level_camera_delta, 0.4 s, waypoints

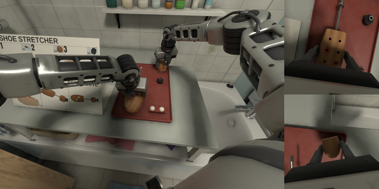R 122 387 616, -5 97 25, 98 0 20, 54. L -34 381 372, 5 91 40, 99 1 -14, 81. Base. Head -26 46. Camera 427, 0 72 69, 100 0 0

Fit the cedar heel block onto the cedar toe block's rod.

R500478500502455488490 L510474465500527500490 B500500500 E500500
